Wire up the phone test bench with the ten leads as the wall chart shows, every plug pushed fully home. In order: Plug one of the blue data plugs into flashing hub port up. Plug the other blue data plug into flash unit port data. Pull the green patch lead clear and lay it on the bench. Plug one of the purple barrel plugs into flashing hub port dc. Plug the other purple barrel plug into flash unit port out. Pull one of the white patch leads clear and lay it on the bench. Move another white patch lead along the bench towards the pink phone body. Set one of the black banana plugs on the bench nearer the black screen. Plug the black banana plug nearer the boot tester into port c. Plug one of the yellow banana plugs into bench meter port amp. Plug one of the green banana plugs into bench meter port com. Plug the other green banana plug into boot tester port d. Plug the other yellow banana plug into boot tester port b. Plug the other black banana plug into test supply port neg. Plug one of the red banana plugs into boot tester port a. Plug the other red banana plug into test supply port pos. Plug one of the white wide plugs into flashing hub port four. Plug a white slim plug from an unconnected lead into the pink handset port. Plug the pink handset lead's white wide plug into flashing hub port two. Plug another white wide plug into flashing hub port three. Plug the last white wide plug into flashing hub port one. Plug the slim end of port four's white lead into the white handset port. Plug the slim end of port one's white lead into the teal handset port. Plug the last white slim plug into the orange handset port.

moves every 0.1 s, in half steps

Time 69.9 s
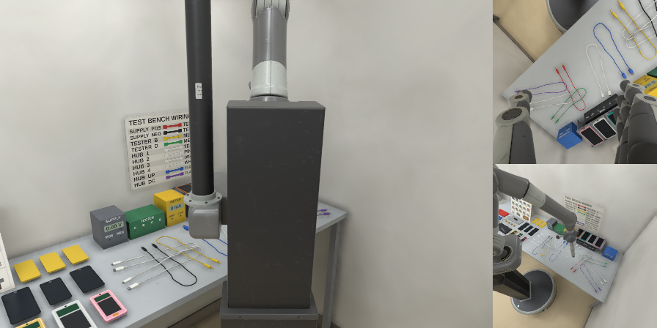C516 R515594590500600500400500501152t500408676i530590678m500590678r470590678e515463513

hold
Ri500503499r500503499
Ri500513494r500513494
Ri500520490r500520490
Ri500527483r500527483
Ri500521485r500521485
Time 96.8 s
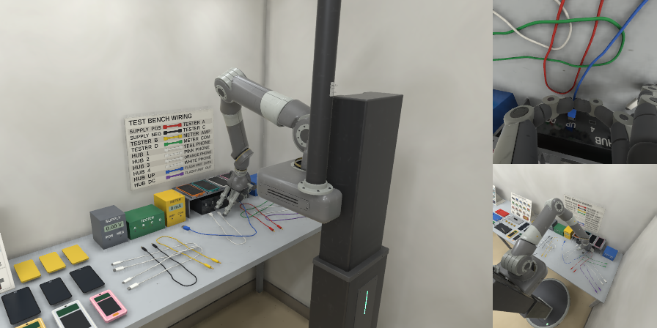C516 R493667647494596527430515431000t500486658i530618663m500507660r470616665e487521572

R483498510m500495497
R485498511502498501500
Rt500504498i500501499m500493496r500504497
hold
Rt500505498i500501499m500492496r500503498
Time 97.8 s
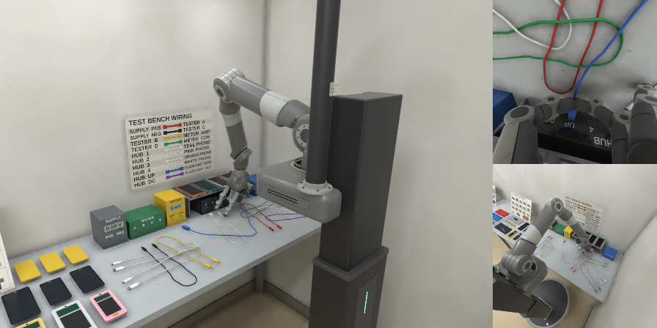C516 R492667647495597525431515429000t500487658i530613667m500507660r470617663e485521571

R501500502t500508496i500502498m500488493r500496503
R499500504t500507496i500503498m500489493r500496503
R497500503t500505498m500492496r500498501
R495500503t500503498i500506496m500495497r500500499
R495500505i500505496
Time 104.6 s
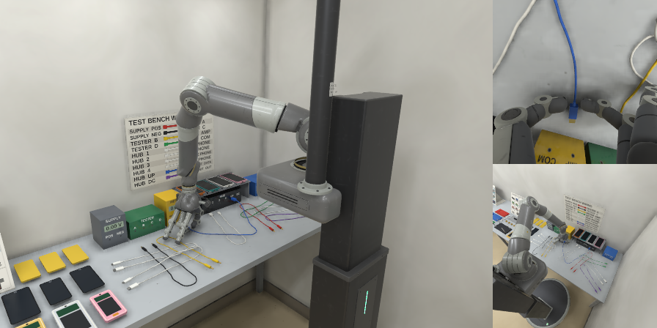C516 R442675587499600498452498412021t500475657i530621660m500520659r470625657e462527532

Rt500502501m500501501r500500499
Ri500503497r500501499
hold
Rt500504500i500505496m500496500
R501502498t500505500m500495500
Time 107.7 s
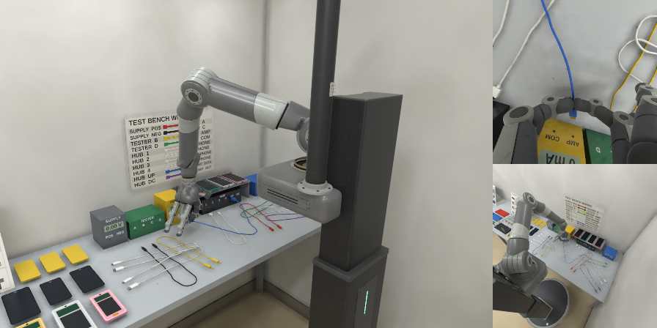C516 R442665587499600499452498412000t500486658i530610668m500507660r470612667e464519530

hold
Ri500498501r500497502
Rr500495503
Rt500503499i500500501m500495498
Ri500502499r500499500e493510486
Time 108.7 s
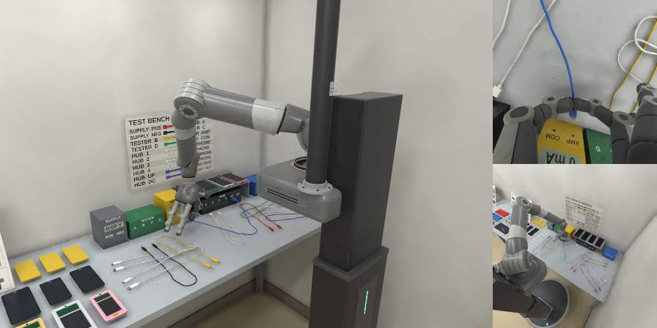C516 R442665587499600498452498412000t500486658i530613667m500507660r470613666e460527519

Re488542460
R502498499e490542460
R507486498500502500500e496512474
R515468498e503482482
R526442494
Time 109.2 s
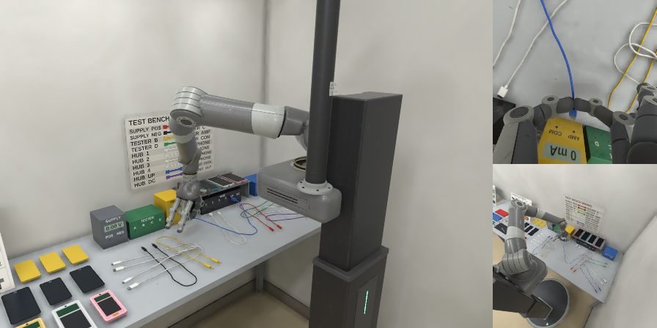C516 R444659586499600499451498413000t500486658i530613667m500507660r470613666e458532510

R534422490502502501500
R540404488503504503500i500501499r500500499
R549394488501504502500r500501499
R554392489502504501500i500502499e534420463
R560394491502504501500i500502498r500502498e537426462
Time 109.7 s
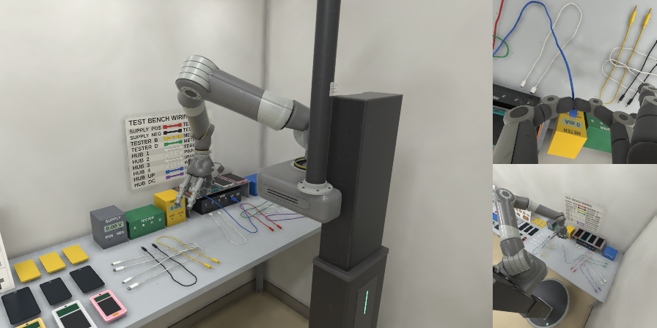C516 R457632583496600501448499414000t500486658i530615665m500507660r470614665e465511501

R570402493502506501500i500502499r500502499
R579408500502506499500i500502499
R586412504502504499500i500501499r500502499
R588414502502504501500i500503497
R590416503502504501500e542450482
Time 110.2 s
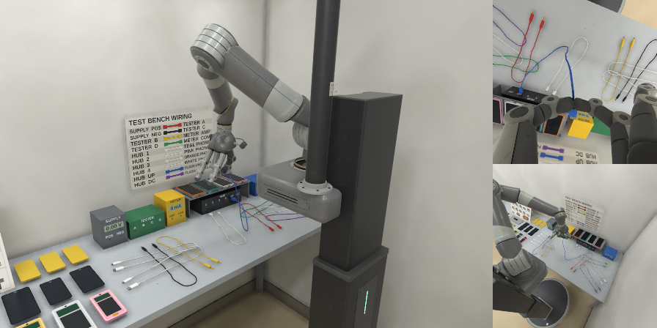C516 R479606583494600504444500417000t500486658i530614666m500507660r470617664e478491494

R590416505502504499500
R589418507502506499500
R593420508502506499500
R601430518502504499500
R604446529502504501500
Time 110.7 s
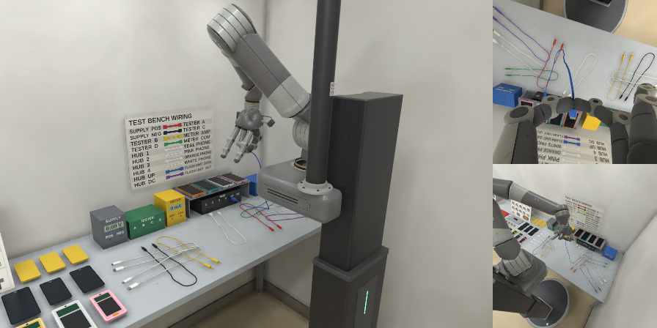C516 R503587585493599507441501419000t500486658i530614666m500507660r470617664e489479491

R607466540502506501500
R611480551502506499500
R612488556502504499500
R611492558504504499500i500506495
R607496557504506499500
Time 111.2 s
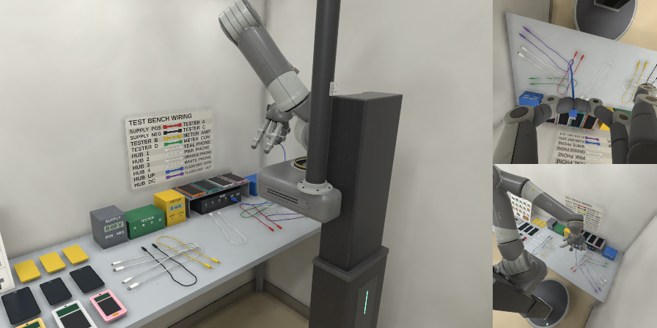C516 R535581599491599510437502422000t500486658i530615665m500507660r470617664e495472512

R602498553504506499500
R587506556504504499500e547484580
R570516555504504499500e544490578
R555528560e520512582
R532550568504504499500e501534593
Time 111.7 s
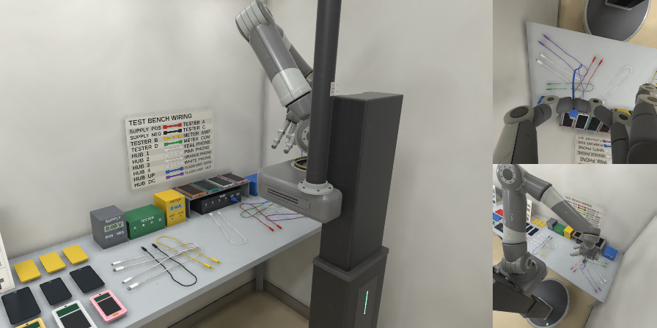C516 R555586615490599512435503424000t500486658i530616664m500507660r470617664e506470537

R513570576504504499500
R502582579504504499500
R493588581504506499500
R489590582506506502500
R487592581506504502500
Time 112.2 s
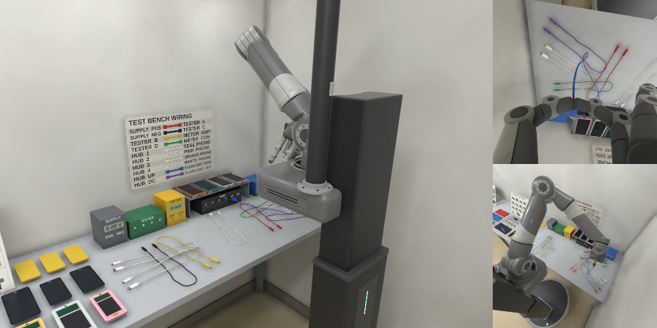C516 R554609637490598515431504428000t500486658i530616664m500507660r470617664e505486563

R490596578506504502500
R489598574506504502500e500580570
R488604561506504502500e499582562
R487612548506504502500
R487616534506504502500
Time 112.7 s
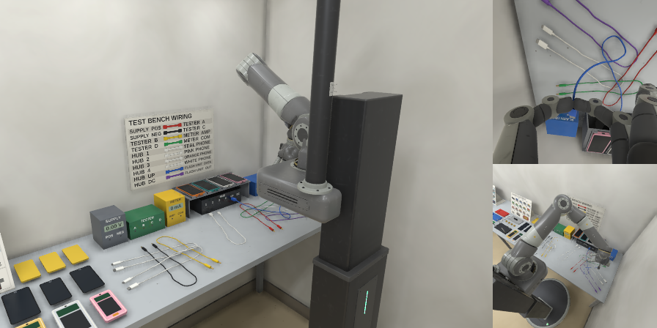C516 R552635653490598518429506430000t500486658i530616664m500507660r470617664e506508582

R485612525506504502500
R476590529506504502500
R465564540504504501500
R458548551504504501500
R451542560
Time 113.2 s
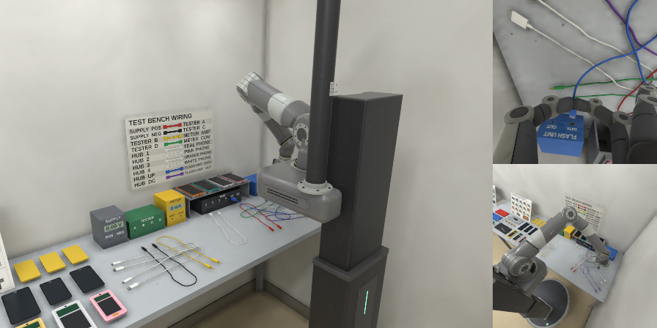C516 R543659665490597522426507433000t500486658i530616664m500507660r470617664e506525589

R449542561
R450542557502502501500e492560508
R459532545
R472518530
R486506515
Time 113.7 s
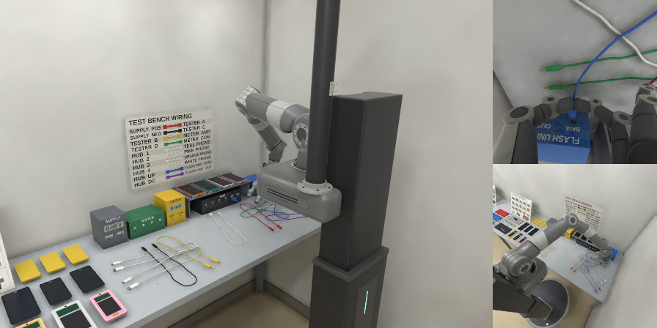C516 R532667677490597522425507434000t500486658i530616664m500507660r470617664e506539592

hold
R500498500502500501500
Ri500503497r500499501
R500500500i500503498r500498501
R498500501502498499500
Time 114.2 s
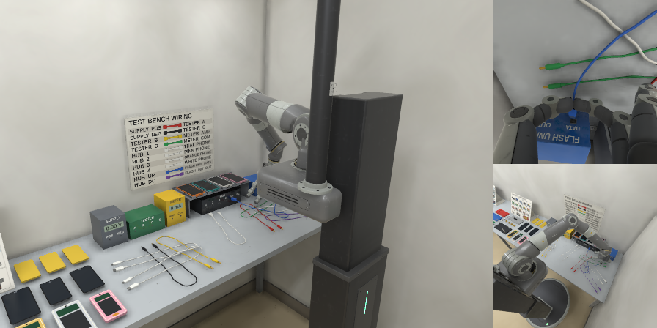C516 R532667678490597523425508434000t500486658i530616665m500507660r470615665e505539592

R494494507505496495500i500503497
R489488510506492493500r500499501
R489494510505494495500
R494502509
R495504505
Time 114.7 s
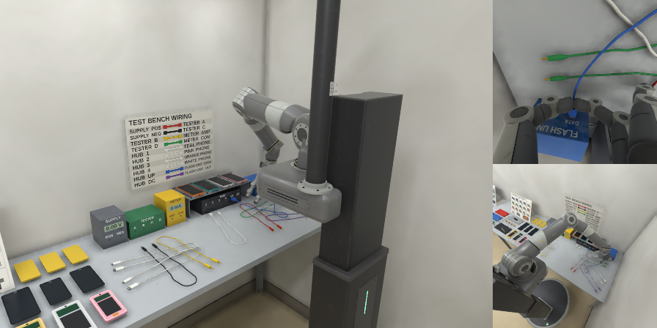C516 R530666680492596527428513431000t500486658i530613667m500507660r470614666e503539590

R495504505
R495504505
R495504505t500504498m500495497
R490504506
R486504507
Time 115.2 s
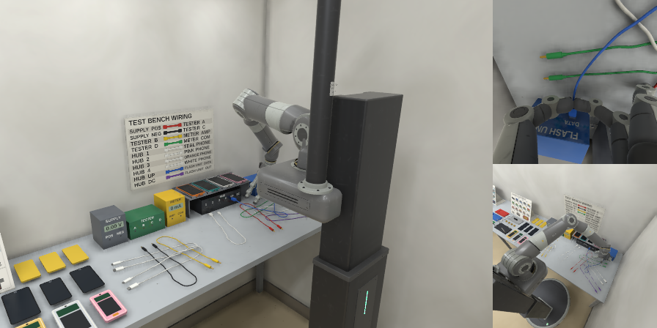C516 R529667681492596527428513432000t500486658i530613667m500507660r470614666e503541590

Rm500494497
hold
R495500503t500505498m500492496
Rt500506497m500492495
R495500503499498498500m500491495
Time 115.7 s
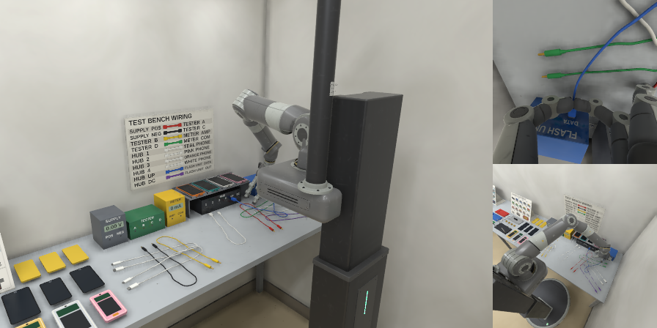C516 R528667681492596527428513432000t500486658i530613667m500507660r470614666e503541590

R490498508495494495500i500505496m500490494r500499500
R485498511492488492500t500507496r500499501
R480498513490486489500m500489493r500499501
R473498516490486489500t500508496i500504497m500488493r500498501
R464496518493490494500m500487492r500499500
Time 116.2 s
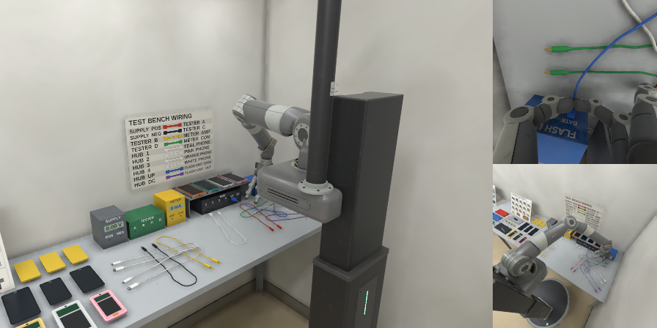C516 R527667682499598518436513424000t500486658i530614666m500507660r470611667e502546590

R463494517t500509495i500503498r500499501
R458494520i500501499m500486491r500498501
R453494523m500485491
R453492523t500510494i500499500m500484490r500498501
Ri500497502r500498501
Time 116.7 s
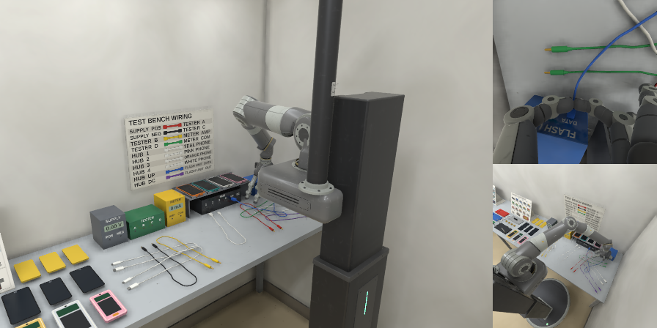C516 R527667682500598517436513425000t500486658i530615665m500507660r470609669e502547591

Rt500511494i500495503m500483489
Rt500511493i500494504m500482488r500498502
R456494520
R467494506t500506495i500501499m500490492r500503498
R482494491t500495500i500510493m500506498r500511492
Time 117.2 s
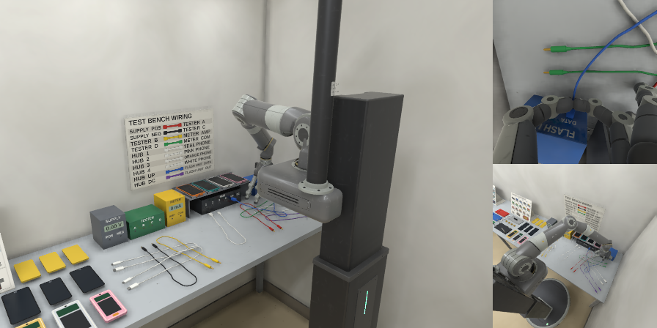C516 R527667682499598518436513425000t500484658i530610668m500505659r470609669e502546590

R484494490t500489500i500514489m500517500r500514490
R487494495t500490499i500512490m500520502r500514489
R494494500t500492499i500507494m500513502
R498494499t500495499r500503497
R506486491r500502498
